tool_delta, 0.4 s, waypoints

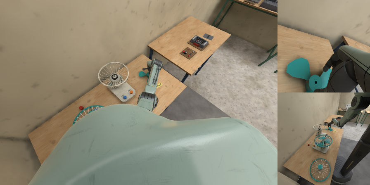R 105 840 678, 1 100 -1, -11 1 99, 35, tips 19 19 148, 19 94 150, 8 52 89, -13 48 80. Base. Camera 915, 0 89 46, 100 0 0

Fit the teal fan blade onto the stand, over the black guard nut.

R501501540t500500500i500500500m500501500r500500501 B500500500
